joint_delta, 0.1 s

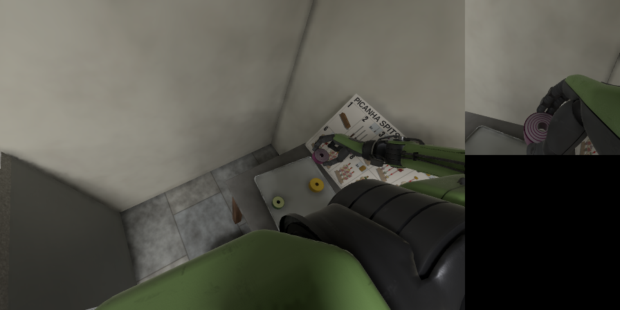R joints -47 74 79 35 91, 317 -468 192, 14 48 -86, 99 0 16, 48, tips 16 16 124, 24 77 126, 6 80 125, -11 43 56. Torso joints 816. Base. Camera 111 -27 834, 46 -20 -87, -40 -92 0

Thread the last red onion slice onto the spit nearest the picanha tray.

R500499499501500485t500508499i500498500m500495499r500500500 B500500498
